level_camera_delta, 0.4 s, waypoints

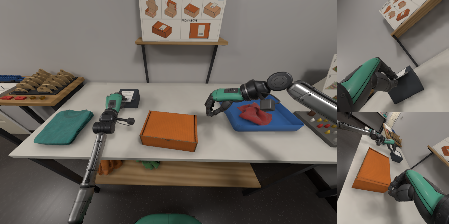R 178 327 334, -15 99 8, -86 -17 47, 0, tips 15 44 124, 21 54 125, 4 50 125, -13 51 122, -27 53 109. L -249 388 504, -2 59 81, 2 81 -59, 2, tips 15 -36 125, 21 -52 126, 4 -54 126, -12 -50 123, -28 -52 110. Base. Head 0 35. Camera 472, 0 69 73, 100 0 0

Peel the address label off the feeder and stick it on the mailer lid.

R499500500t501504499i500498499m500498498r500500500l500500500 L500502501500498500498t502477491i499511495m500506496r500504498l500503500 B500500500 E500500
